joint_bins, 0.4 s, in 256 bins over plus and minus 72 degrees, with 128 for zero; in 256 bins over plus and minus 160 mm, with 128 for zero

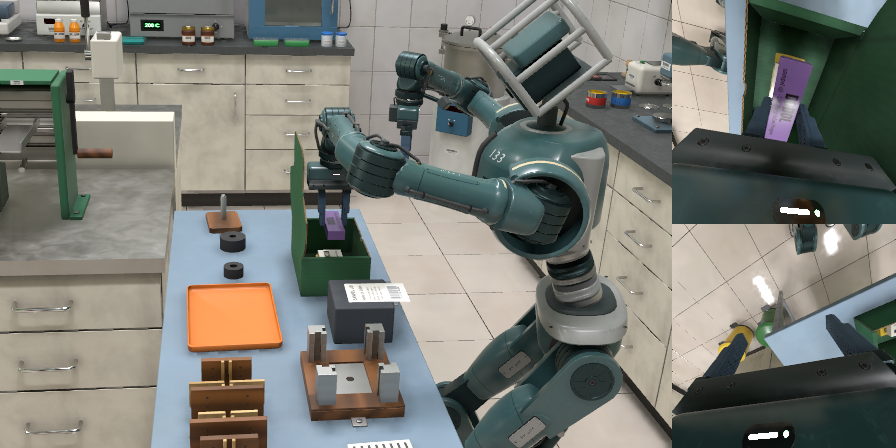R joints 99 73 -68 128 -68 111 -120, 311 -289 1038, 0 0 -100, 0 100 0, 110. L joints 106 17 -96 92 105 -89 -2, 442 21 976, 0 1 -100, 97 25 0, 35. Torso joints 330. Base. Camera 248 1721 1656, 10 -92 -37, -99 -13 4

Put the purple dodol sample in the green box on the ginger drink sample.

128 128 128 128 128 128 128 255 125 128 126 130 125 131 129 71 128 128 128 128
